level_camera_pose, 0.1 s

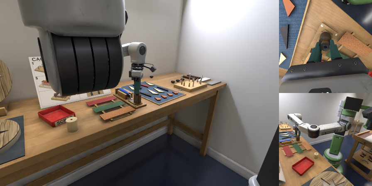R -8 274 774, 0 100 0, -17 0 -99, 28. Base. Camera 367, 1 35 94, 100 -2 0
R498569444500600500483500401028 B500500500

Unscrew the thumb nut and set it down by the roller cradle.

R498568443500600500526500403000
